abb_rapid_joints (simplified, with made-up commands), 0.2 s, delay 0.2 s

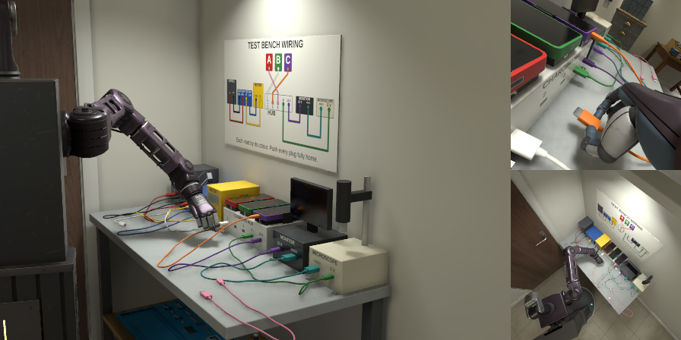R joints 99 9 135 95 15 35 -49, 296 -494 32, 3 -26 -96, -98 -22 2, 5, tips 17 27 91, 16 50 92, 6 38 52, -8 36 47, -18 35 43. Torso joints 645. Base. Camera -1300 -207 523, 95 -24 -19, -25 -97 0
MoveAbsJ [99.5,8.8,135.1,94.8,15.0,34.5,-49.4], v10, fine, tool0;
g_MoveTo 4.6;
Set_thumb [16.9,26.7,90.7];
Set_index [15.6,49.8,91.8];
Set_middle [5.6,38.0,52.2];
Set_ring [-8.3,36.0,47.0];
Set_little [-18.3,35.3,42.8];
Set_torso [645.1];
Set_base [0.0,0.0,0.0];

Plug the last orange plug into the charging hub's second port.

MoveAbsJ [99.1,10.4,135.1,92.7,13.8,34.6,-51.1], v50, fine, tool0;
g_MoveTo 0.0;
Set_thumb [16.9,35.7,86.7];
Set_index [17.1,40.6,86.5];
Set_middle [5.6,37.5,52.8];
Set_ring [-8.4,35.7,46.9];
Set_little [-18.0,35.4,42.8];
Set_base [-0.1,0.2,0.0];
